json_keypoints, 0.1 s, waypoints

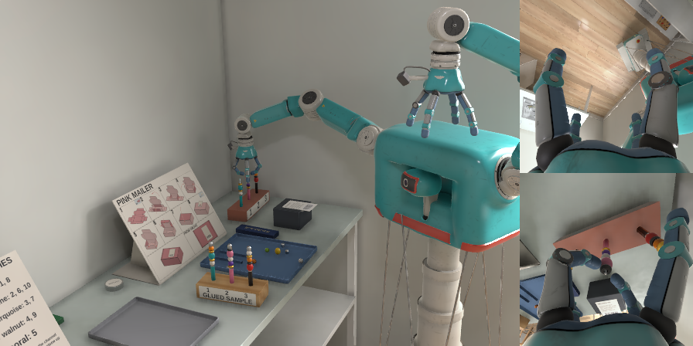R 224 -802 972, -1 0 -100, -85 52 1, 23, tips 0 -18 111, 91 0 113, 0 18 111, -91 0 113. L 401 290 1399, 1 0 -100, 25 -97 1, 126, tips 0 73 123, 73 0 123, 0 -73 123, -73 0 123. Base. Camera 1399 1105 1713, -52 -80 -31, -83 55 -4
{"right": {"points": [224.7, -802.0, 1092.1, 242.0, -812.8, 971.9, 205.6, -790.6, 972.3], "thumb": [0.0, -18.4, 110.8], "index": [90.6, 0.0, 112.9], "middle": [0.0, 17.7, 110.8], "ring": [-91.0, 0.0, 113.1]}, "left": {"points": [400.1, 290.3, 1519.0, 419.7, 219.1, 1399.5, 382.9, 360.5, 1398.5], "thumb": [0.0, 72.7, 123.1], "index": [72.8, 0.0, 123.1], "middle": [0.0, -72.8, 123.1], "ring": [-72.8, 0.0, 123.1]}, "base": [0.0, 0.0, 0.000]}

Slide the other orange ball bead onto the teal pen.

{"right": {"points": [225.1, -801.9, 1093.9, 243.3, -813.0, 973.8, 205.5, -790.5, 974.0], "thumb": [0.0, -18.5, 110.8], "index": [95.0, 0.0, 109.0], "middle": [0.0, 18.5, 110.8], "ring": [-95.1, 0.0, 109.8]}, "left": {"points": [400.5, 289.5, 1519.2, 419.4, 219.0, 1399.1, 382.6, 360.4, 1399.2]}, "base": [-0.2, 0.0, -0.001]}
